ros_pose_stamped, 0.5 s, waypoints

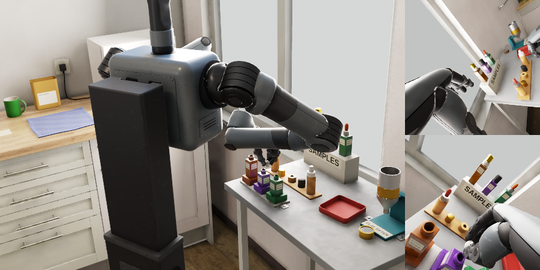R 462 -92 126, 8 -3 -100, 89 -45 9, 8, tips 16 32 123, 24 57 125, 6 57 124, -13 40 61. L 683 171 286, 8 -26 -96, -27 92 -27, 96, tips 17 13 122, 29 -106 123, 6 -107 125, -18 -107 121. Camera -948 -857 898, 74 55 -38, 58 -82 -6
right_pose: {position: {x: 0.4623, y: -0.0923, z: 0.1256}, orientation: {x: 0.852, y: 0.522, z: 0.026, w: 0.035}}
right_gripper: {position: 0.0083}
right_thumb: {thumb_x: 0.0163, thumb_y: 0.0323, thumb_z: 0.1234}
right_index: {index_x: 0.0244, index_y: 0.0568, index_z: 0.1245}
right_middle: {middle_x: 0.0056, middle_y: 0.0574, middle_z: 0.1243}
right_ring: {ring_x: -0.0132, ring_y: 0.0400, ring_z: 0.0607}
left_pose: {position: {x: 0.6829, y: 0.1707, z: 0.2861}, orientation: {x: -0.141, y: 0.981, z: -0.135, w: 0.020}}
left_gripper: {position: 0.0960}
left_thumb: {thumb_x: 0.0169, thumb_y: 0.0127, thumb_z: 0.1219}
left_index: {index_x: 0.0291, index_y: -0.1060, index_z: 0.1235}
left_middle: {middle_x: 0.0056, middle_y: -0.1069, middle_z: 0.1246}
left_ring: {ring_x: -0.0180, ring_y: -0.1070, ring_z: 0.1210}

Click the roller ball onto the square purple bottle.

right_pose: {position: {x: 0.4478, y: -0.0848, z: 0.1242}, orientation: {x: 0.852, y: 0.522, z: 0.023, w: 0.036}}
right_gripper: {position: 0.0000}
right_thumb: {thumb_x: 0.0196, thumb_y: 0.0597, thumb_z: 0.1126}
right_index: {index_x: 0.0234, index_y: 0.0424, index_z: 0.1186}
right_middle: {middle_x: 0.0056, middle_y: 0.0450, middle_z: 0.1179}
right_ring: {ring_x: -0.0133, ring_y: 0.0410, ring_z: 0.0575}
left_pose: {position: {x: 0.6831, y: 0.1707, z: 0.2861}, orientation: {x: -0.141, y: 0.981, z: -0.135, w: 0.021}}
